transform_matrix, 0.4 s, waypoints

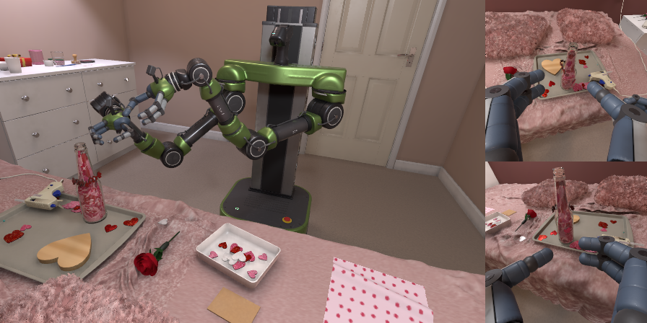R 646 -436 763, 87 37 -31, 39 -92 0, 31, tips 0 -25 129, 12 24 131, -12 24 131. L 668 -297 875, 83 -24 -50, -27 -96 0, 59, tips 0 39 145, 12 -37 146, -12 -37 146. Camera 1303 211 1099, -87 -25 -42, -30 95 5
right matrix: 0.285 0.392 0.875 0.646 0.122 -0.920 0.372 -0.436 0.951 0.001 -0.310 0.763; gripper: 0.031; thumb: 0.000 -0.025 0.129; index: 0.012 0.024 0.131; middle: -0.012 0.024 0.131
left matrix: 0.480 -0.273 0.833 0.668 -0.139 -0.962 -0.235 -0.297 0.866 -0.003 -0.500 0.875; gripper: 0.059; thumb: 0.000 0.039 0.145; index: 0.012 -0.037 0.146; middle: -0.012 -0.037 0.146

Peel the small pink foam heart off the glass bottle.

right matrix: 0.073 0.590 0.804 0.745 0.048 -0.808 0.588 -0.410 0.996 -0.004 -0.088 0.671; gripper: 0.032
left matrix: 0.359 -0.278 0.891 0.761 -0.099 -0.961 -0.260 -0.339 0.928 0.005 -0.373 0.808; gripper: 0.060; thumb: 0.000 0.038 0.145; index: 0.012 -0.038 0.147; middle: -0.012 -0.038 0.147
